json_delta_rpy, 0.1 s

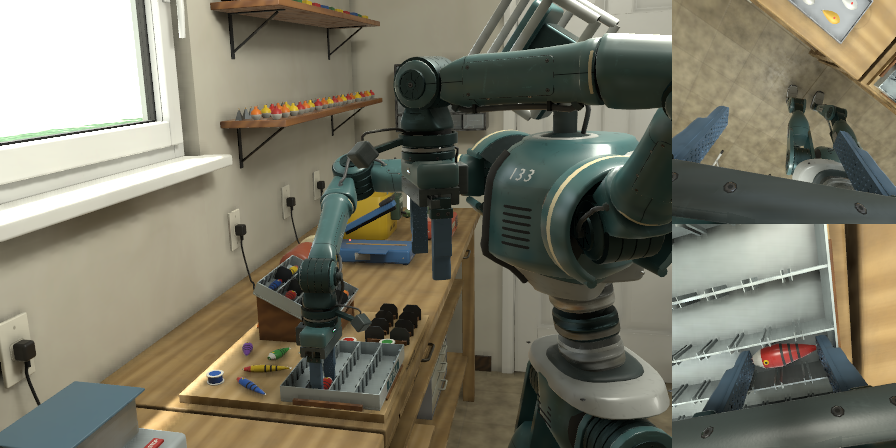R 436 -102 38, 0 0 -100, 36 93 0, 65. L 314 274 375, 0 0 -100, 0 -100 0, 110. Base. Camera 489 1078 603, -7 -97 -22, -100 9 -5

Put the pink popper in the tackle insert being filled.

{"right": {"position": {"x": -0.1, "y": -0.3, "z": 3.0}, "rotation": {"roll": 1.5, "pitch": -0.4, "yaw": 0.0}}}
